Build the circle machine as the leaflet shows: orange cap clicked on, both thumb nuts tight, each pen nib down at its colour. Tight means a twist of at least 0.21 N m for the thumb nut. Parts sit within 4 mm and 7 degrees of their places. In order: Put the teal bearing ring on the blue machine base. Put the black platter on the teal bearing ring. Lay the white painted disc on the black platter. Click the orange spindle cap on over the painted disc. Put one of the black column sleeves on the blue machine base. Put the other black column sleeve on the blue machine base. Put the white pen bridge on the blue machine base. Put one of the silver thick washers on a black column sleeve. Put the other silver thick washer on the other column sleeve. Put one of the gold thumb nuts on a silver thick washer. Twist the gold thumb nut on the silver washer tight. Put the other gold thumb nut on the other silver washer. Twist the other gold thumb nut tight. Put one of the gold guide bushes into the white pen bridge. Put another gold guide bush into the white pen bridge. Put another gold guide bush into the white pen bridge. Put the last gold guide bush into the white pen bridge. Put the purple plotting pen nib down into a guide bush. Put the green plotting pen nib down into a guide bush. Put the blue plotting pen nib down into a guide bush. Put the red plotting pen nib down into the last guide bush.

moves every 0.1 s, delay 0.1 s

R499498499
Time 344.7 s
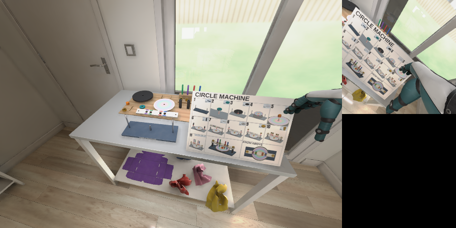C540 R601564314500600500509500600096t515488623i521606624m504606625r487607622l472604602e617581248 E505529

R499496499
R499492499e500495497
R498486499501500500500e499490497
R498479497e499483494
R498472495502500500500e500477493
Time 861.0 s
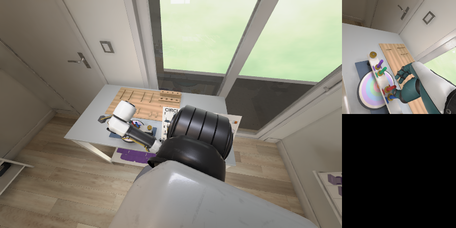C554 R436639344499600500457499590030t516524624i524571625m506568625r490542559l478540554e505633287 E433553

R465465486500502500500t499500500i500499500r500498504l500501504
R466466485500503499500r500498504l501499504
R474473487r500500502l501499504
R482479491i500499500r500500502
R491489495
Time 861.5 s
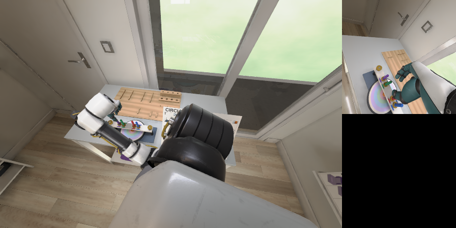C554 R423625338501600500459500591030t515524624i524569625m506570626r490540565l479539559e482628279 E433553

R497495498r500500502
hold
hold
hold
hold
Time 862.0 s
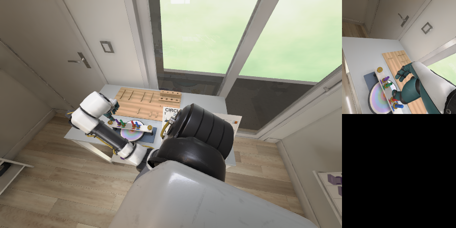C554 R422625338500600500459500591030t515524624i524569625m506570626r490540566l479539559e480627279 E433553

hold
hold
hold
hold
hold
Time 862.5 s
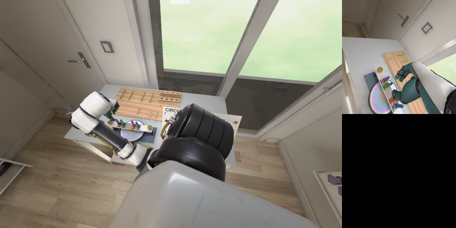C554 R422625338500600500459500591030t515524624i524569625m506570626r490540566l479539559e480627279 E433553

done
